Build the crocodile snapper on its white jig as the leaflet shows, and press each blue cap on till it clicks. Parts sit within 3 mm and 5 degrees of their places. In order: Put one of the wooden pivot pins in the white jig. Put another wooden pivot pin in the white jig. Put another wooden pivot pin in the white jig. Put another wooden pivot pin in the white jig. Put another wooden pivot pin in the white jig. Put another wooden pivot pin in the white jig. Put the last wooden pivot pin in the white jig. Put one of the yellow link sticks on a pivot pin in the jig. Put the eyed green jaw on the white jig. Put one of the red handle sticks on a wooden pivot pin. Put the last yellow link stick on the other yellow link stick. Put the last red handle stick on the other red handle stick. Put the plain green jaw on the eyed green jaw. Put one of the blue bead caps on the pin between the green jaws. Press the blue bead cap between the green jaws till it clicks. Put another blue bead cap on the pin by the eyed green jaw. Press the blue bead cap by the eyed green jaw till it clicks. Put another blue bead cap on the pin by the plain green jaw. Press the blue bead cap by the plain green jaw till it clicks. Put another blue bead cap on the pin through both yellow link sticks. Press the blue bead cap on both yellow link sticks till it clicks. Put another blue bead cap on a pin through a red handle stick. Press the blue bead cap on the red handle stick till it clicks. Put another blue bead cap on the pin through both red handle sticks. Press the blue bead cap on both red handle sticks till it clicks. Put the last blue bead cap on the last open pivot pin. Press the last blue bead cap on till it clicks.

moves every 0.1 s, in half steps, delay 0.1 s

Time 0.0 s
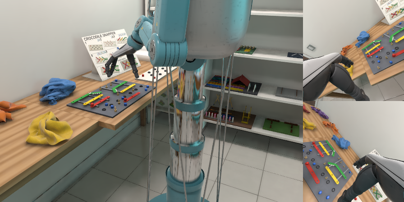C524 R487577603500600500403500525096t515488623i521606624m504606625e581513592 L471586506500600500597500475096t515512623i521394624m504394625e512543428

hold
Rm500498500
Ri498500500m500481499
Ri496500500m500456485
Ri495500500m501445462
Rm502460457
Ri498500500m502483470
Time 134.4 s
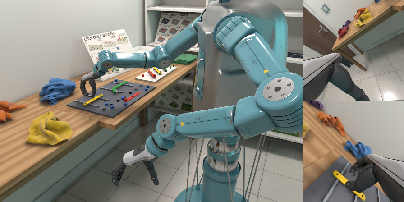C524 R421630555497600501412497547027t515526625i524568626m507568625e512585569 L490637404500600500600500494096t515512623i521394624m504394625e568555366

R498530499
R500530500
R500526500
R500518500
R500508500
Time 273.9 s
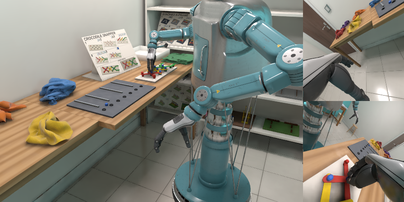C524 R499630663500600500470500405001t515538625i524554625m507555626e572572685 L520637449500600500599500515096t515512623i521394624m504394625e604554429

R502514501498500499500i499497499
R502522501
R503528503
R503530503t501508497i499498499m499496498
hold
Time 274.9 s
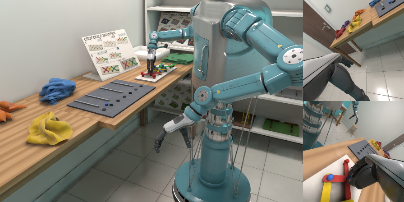C524 R499631663500600499470499405002t515537624i524554625m506555625e572572685 L521637449500600500599500515096t515512623i521394624m504394625e604554429

R503500503t500503500i500499500m500499500
R503498503t500499500i500501500m500500499
R502502501t500498500m500501500
R501508498t500497500i500502500m500502500
R500512500t500497500i500503500m500503500
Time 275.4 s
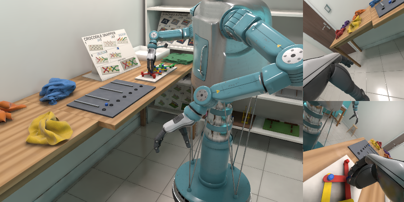C524 R499631663500600499470499405004t514536624i524555625m506556625e572572685 L520637449500600500599500515096t515512623i521394624m504394625e604554429

R502512501t500496500i500504500m500504500
Rt500496499i500504500m500504500
Rt501497499i500503500
Rt501500500i500501500m500501500
Rm500501500
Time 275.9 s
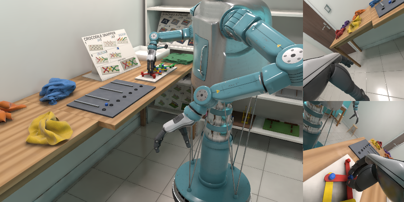C524 R499632663501600499470499405014t515531624i524560625m506561625e572573685 L520637449500600500599500515096t515512623i521394624m504394625e604554429

hold
Rt500504501i500497501m500495500
Rm500495500
Rt500505500i500496500m500495500
Rt500501500i500494500m500500499
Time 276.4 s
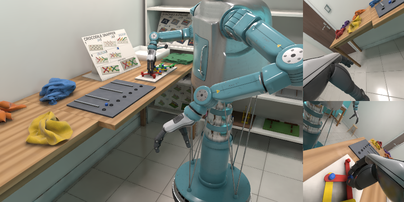C524 R499632663500600499470499405009t515534625i524558626m506558626e572573685 L520637449500600500599500515096t515512623i521394624m504394625e604554429

Rt500505499i500498500m500498499
Rt501509497i499497498m500496498
Rt501510497
Ri499497498
R500498500i499496499m500495498
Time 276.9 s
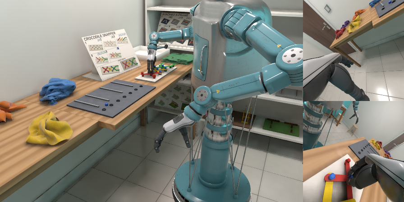C524 R499632663500600499470499405007t515536625i524557625m506558625e572573685 L520637449500600500599500515096t515512623i521394624m504394625e604554429

R500494500
R500494500
hold
hold
R500504500t500506498i499497499m500497499
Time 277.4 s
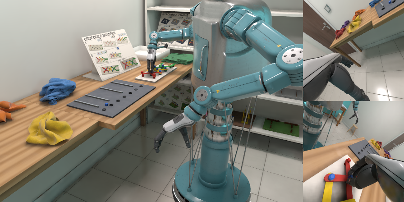C524 R499632663500600499470499405006t515536625i524557626m506558625e572572685 L520637449500600500599500515096t515512623i521394624m504394625e604554429

R500506500t500502500i500499500m500499500
R500506500t500499500i500501500m500501500
Rt500499500i500501500m500501500
Rt500498500i500502500m500502500
Rt500498500i500503500m500503500
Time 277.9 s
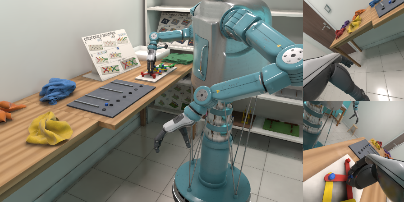C524 R499632663500600499470499405010t515534625i524558626m506559626e572573685 L520637449500600500599500515096t515512623i521394624m504394625e604554429

Rt500495500i500507500m500506500
R500498500t500495500m500507500
R500486500
R497472497m500501500
R489464481
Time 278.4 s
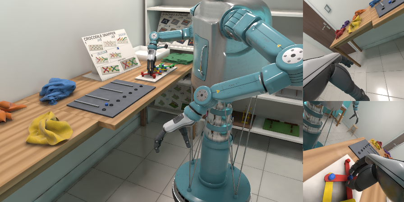C524 R499631663500600499470499405022t515529625i524565626m507566626e572573685 L520637449500600500599500515096t515512623i521394624m504394625e604554429

R480462458e484482510
R469468434500502500500
R460476416
R453484405500502500500
R451490401500504500500
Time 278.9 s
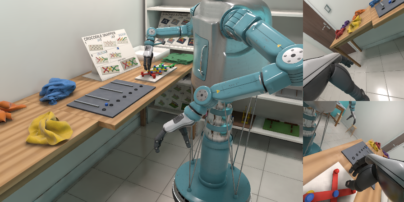C524 R493623651501600500469500405022t515528625i524566626m506566626e566569687 L520637449500600500599500515096t515512623i521394624m504394625e604554429

R451496399499504502500
R451498399499504502500
R451498399
R451500399499504502500
R449500397499504502500
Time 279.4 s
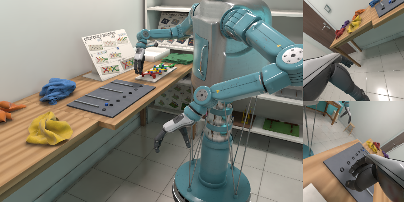C524 R479622622501600500466501406022t515528625i524566626m506566626e544577679 L520637449500600500599500515096t515512623i521394624m504394625e604554429

R449500397499504502500
R451498399499504502500
R452500400499504502500
R452500400499504502500
R452500400
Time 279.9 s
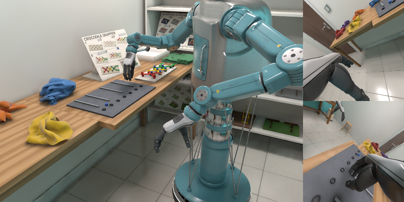C524 R468622598501600500463500407022t515528625i524566626m506566626e530586663 L520637449500600500599500515096t515512623i521394624m504394625e604554429

R451498399500504503500
R452500400
R452500400500504500500
R451504401500504500500
R453508405
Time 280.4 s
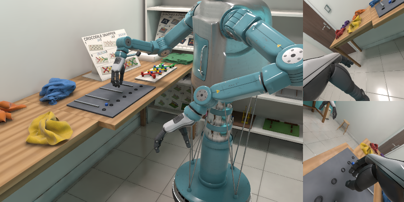C524 R454622569501600500460501408022t515528625i524566626m506566626e512587635 L520637449500600500599500515096t515512623i521394624m504394625e604554429

R458514412499502502500
R465518425499502502500
R471522440
R479526460499502502500
R488526477
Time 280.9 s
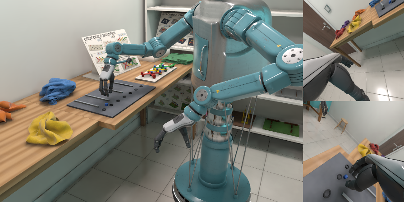C524 R445626550501600500459501409022t515528625i524566626m506566626e506583618 L520637449500600500599500515096t515512623i521394624m504394625e604554429

R495516491
hold
hold
hold
R500512500
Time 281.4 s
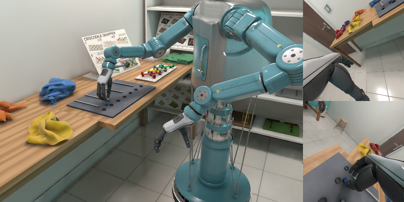C524 R443629547500600500458500409022t515528625i524566626m506566626e506583614 L520637449500600500599500515096t515512623i521394624m504394625e604554429

R500526500
R500532500502500501500
R500532500
R500526500
R500520500
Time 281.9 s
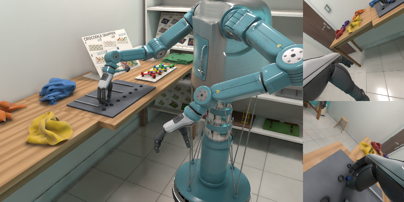C524 R443636547500600501458500409022t515528625i524566626m506566626e507584613 L520637449500600500599500515096t515512623i521394624m504394625e604554429

hold
hold
hold
Rt500507500i499493500m500494500
hold
Rt500507499i500493499m500494499
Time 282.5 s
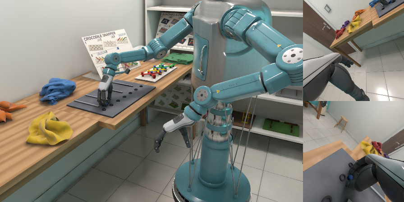C524 R443637547500600500458500409016t515531625i524562626m507563626e507584612 L520637449500600500599500515096t515512623i521394624m504394625e604554429

Rt500506499i500493499m500494499
Rt500501500i500498500m500495500
Rt500502499m499500500
Rt501507498i499498499m500500499
Rt501510497i499496498m500498498
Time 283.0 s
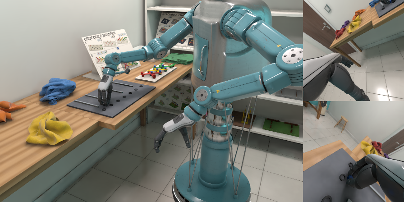C524 R443637547500600500458500409009t515534625i524558626m506558626e507584612 L520637449500600500599500515096t515512623i521394624m504394625e604554429

R500494500
R500480500i499495499m500496499
R499466507i499495499
R498454522
R496452546
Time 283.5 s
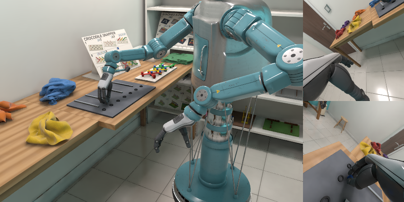C524 R443632548500600501458500409007t515536624i524558626m507558625e507584615 L520637449500600500599500515096t515512623i521394624m504394625e604554429

R495458573
R493470595
R493480605498500499500
R494488609
R497496611
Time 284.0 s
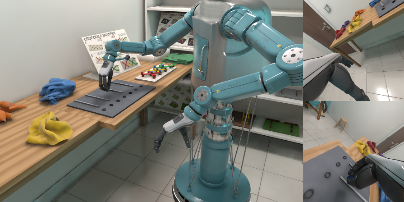C524 R441623570500600500458500409007t515536624i524558626m507558625e509584633 L520637449500600500599500515096t515512623i521394624m504394625e604554429

R502498612
R505500612
R509500610
R513502611
R520500609
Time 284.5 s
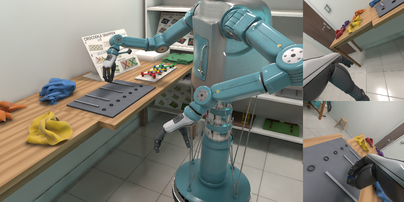C524 R442623596500600500458500409007t515536624i524558626m507558625e514583648 L520637449500600500599500515096t515512623i521394624m504394625e604554429

R527500607
R534500605
R539500604
R546502602
R553502597
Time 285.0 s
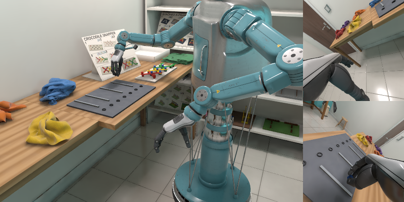C524 R451623627500600500458499409007t515536624i524558626m507558625e528580668 L520637449500600500599500515096t515512623i521394624m504394625e604554429

R558500593
R564500590
R568502588
R573502585
R575500582
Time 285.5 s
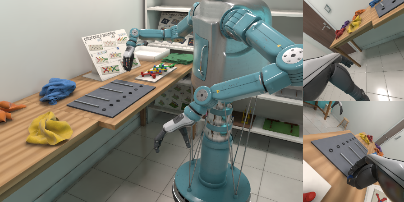C524 R467623651499600500458499409007t515536624i524558626m507558625e547572683 L520637449500600500599500515096t515512623i521394624m504394625e604554429

R578502579
R578506576e572484519
R576510569
R569514561
R558516552
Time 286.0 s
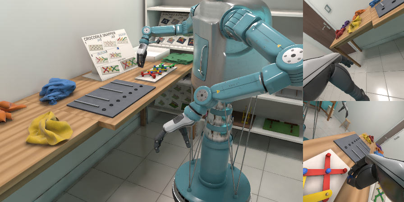C524 R487624670499600499458499409007t515536624i524558626m507558625e565568687 L520637449500600500599500515096t515512623i521394624m504394625e604554429

R542520537
R525524520
R512522510
hold
hold
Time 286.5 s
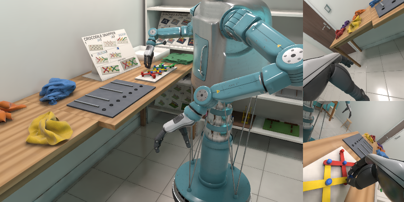C524 R495629677500600500458500409007t515536624i524558626m507558625e570570686 L520637449500600500599500515096t515512623i521394624m504394625e604554429

hold
R498504499
R498508499501502498500
R500510500
R500512500
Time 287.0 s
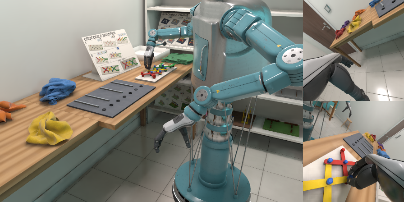C524 R494630677501600500457501410007t515536624i524558626m507558625e569570686 L520637449500600500599500515096t515512623i521394624m504394625e604554429

R500512500
R500508500
hold
hold
Rt500505499
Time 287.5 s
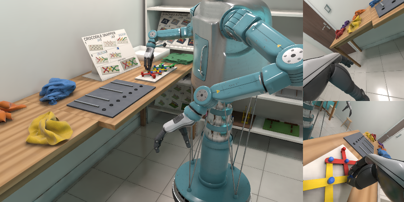C524 R495632677501600500457501410007t515536624i524558626m507558625e569571686 L520637449500600500599500515096t515512623i521394624m504394625e604554429

R500502500t500502500i500499500m500499500
Rt500499500i500501500m500501500
Ri500502500m500502500
Rt500499500i500502500m500503500
Rt500498500i500503500m500503500
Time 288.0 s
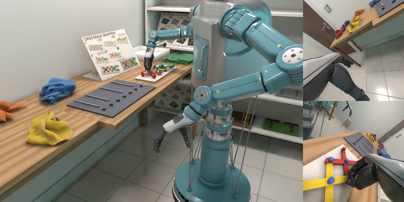C524 R495632677501600500457501410010t515534625i524559626m507559625e569571686 L520637449500600500599500515096t515512623i521394624m504394625e604554429

Rt500497500
Rt500499500i500503500
Ri500501500
hold
R500498500
R500492500
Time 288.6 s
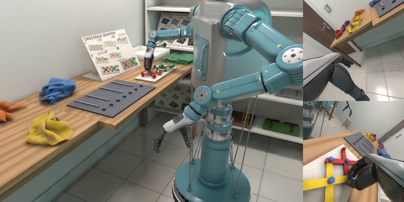C524 R495632677501600500457501410015t515532625i524563626m507562625e569571686 L520637449500600500599500515096t515512623i521394624m504394625e604554429

R500488500499500502500
hold
hold
hold
Rt501506500i500493500m500495500
hold
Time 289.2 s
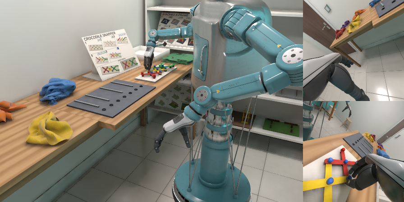C524 R494631677500600500457500410014t515532625i524562626m507562625e569571686 L520637449500600500599500515096t515512623i521394624m504394625e604554429

R500498500t500506500i500492499m500495500
Rt500501500i500496499m500494500
Rt501508497i499495498m500497498
Rt501509497
R500506500t501510497i499496499m499497498
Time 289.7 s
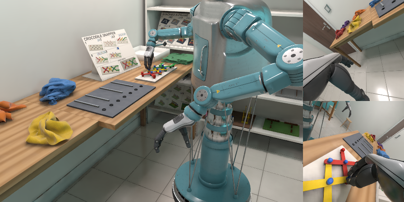C524 R494630677500600500457500410002t515538624i524554625m507556626e569571686 L520637449500600500599500515096t515512623i521394624m504394625e604554429

R500514500t500507498m499495498
R502520501i499495499m500496498
R502528501
R502530501t501507498i499496499
R504528501t501507498
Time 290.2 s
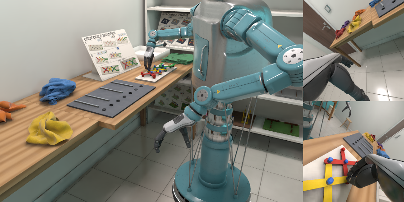C524 R494631677499600500457499410001t515539624i524553626m507556625e569571686 L520637449500600500599500515096t515512623i521394624m504394625e604554429

hold
hold
R504514501t501504499i499498499m500498499
R503502503t500501500i500501500m500500501
R502500501t500499500m500501500
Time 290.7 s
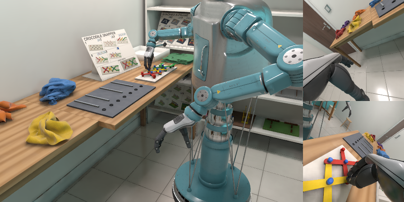C524 R494631677500600500457500410001t514538624i524553625m507556625e569571686 L520637449500600500599500515096t515512623i521394624m504394625e604554429

Rt500498500i500502500m500502499
R501508498t500497500i500502500m500503499
R500514500t500496500i500503500m500503500
Rt501494500i500509500m500505501
Rt501494500i500509500m500505501
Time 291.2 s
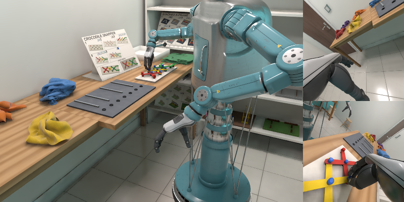C524 R495632677500600500457500410009t514534624i524557626m507560625e569572686 L520637449500600500599500515096t515512623i521394624m504394625e604554429

Rt501497500i499506500
Rt501500500i500501500m499500500
Rt500501500i500498500m500498500
Rt500505500i500495500m500494500
Ri500495500
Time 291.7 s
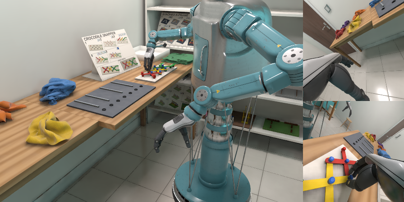C524 R495632677500600500457500410014t515532624i524562625m506561626e569572686 L520637449500600500599500515096t515512623i521394624m504394625e604554429

Rt500504500i500495500m500494500
Rt500499500i500495500m500499500
R500502500i500494500
Rt500505498i499499499m500497498
Rt501510498i499499499m500495498
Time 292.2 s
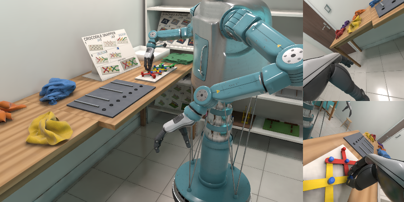C524 R495632677500600500457500410009t515533624i525556626m506558626e569572686 L520637449500600500599500515096t515512623i521394624m504394625e604554429

hold
R500498500i499497499
R500494500t500507498
R500494500
hold
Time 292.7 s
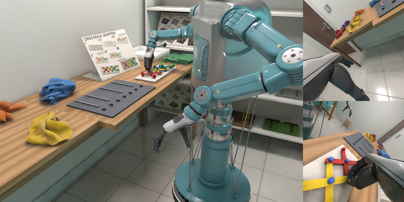C524 R495632677500600500457500410007t516535624i524557626m507558626e569572686 L520637449500600500599500515096t515512623i521394624m504394625e604554429

hold
hold
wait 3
R500504500t500504499i500498499m500497499
R500506500t500501500i500499500m500499500
R500506500t500499500i500501500m500501500
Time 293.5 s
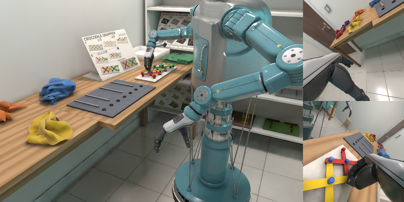C524 R495632677500600500457500410007t516535624i524558626m507558626e569572686 L520637449500600500599500515096t515512623i521394624m504394625e604554429

Rt500499500i500502500m500502500
Rt500498500i500503500m500502500
Rt500497500i500503500m500503500
Rt500493500i499507500m500508500
R500498500t500488500i500512500m500515499
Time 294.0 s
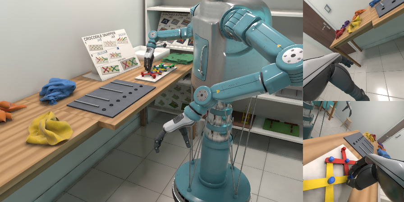C524 R495632677500600500457500410014t515532625i524561626m507561626e569572686 L520637449500600500599500515096t515512623i521394624m504394625e604554429

R500488500t500489500i500512500m499518499e501488506
R500472500m500509500
R500456500m500501500
R500442497
R498424493m500498500
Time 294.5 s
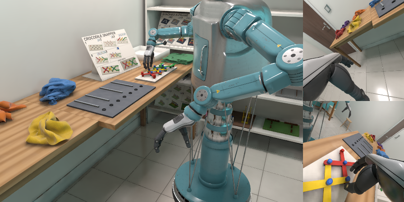C524 R495626677500600500457500410040t515520625i524574626m507576625e570568687 L520637450500600500599500515096t515512623i521394624m504394625e604554429

R496412489
R492408478
R489414466
R485440452
R483468442e484482507
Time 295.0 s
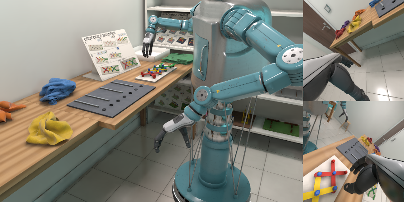C524 R493604671500600500457500410040t515519625i524574626m506575625e569564689 L520637449500600500599500515096t515512623i521394624m504394625e604554429

R483490445
R485498455
R492500475
hold
R500500500
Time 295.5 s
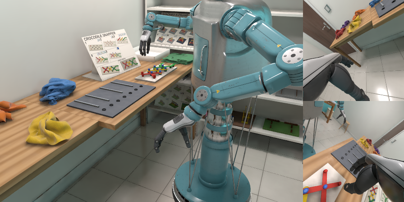C524 R489601661500600500457500410040t515519625i524574626m506575625e566561690 L520637449500600500599500515096t515512623i521394624m504394625e604554429

hold
hold
hold
hold
hold
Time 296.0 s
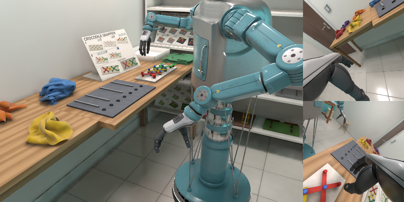C524 R489601661500600500457500410040t515519625i524574626m506575625e567561690 L520637449500600500599500515096t515512623i521394624m504394625e604554429

hold
hold
hold
hold
hold
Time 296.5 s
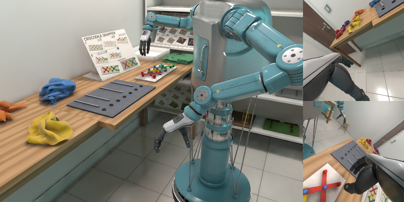C524 R489601661500600500457500410040t515519625i524574626m506575625e567561690 L520637449500600500599500515096t515512623i521394624m504394625e604554429

done
